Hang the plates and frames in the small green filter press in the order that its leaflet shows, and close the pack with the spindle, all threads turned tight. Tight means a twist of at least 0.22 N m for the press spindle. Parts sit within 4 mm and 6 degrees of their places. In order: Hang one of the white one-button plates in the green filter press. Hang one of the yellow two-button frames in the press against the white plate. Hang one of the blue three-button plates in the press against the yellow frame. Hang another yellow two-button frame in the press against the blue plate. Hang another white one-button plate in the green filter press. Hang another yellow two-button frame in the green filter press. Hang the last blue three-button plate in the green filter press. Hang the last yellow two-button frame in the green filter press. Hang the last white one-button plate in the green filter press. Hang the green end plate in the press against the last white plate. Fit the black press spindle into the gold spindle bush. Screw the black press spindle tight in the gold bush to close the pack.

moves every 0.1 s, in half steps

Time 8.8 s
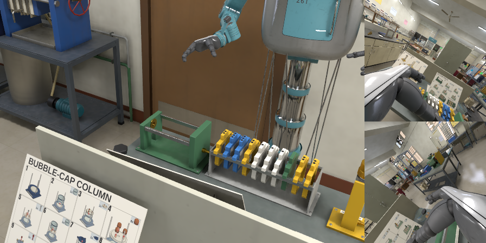C532 R520646609485517403404519519096t515488623i521606624m504606625e559637722 L656635574405530494493498600096t515512623i521394624m504394625e723642668

hold
Lm500502500
Li498500500m500519499
Li496500500m500544485
Li495500500m501556462
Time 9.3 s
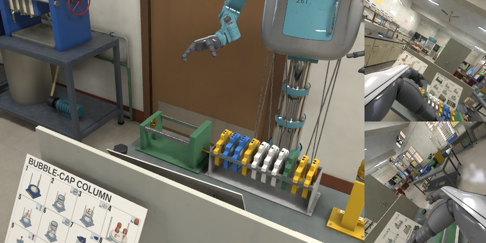C532 R520646609485517403404519519096t515488623i521606624m504606625e559637722 L656635574405530494493498600087t515512623i519395624m504425619e723642668

Li496500500m502543456
Lm502520467
hold
Lm501502493
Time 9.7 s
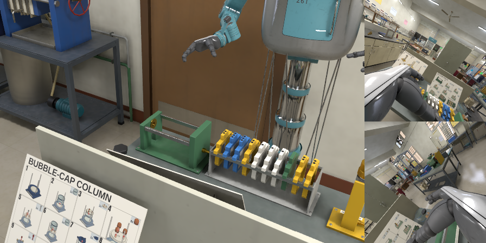C532 R520646609485517403404519519096t515488623i521606624m504606625e559637722 L656635574405530494493498600072t515512623i516395624m506457579e723642668

Lm500500495
B501496498
B503487491
B506474483
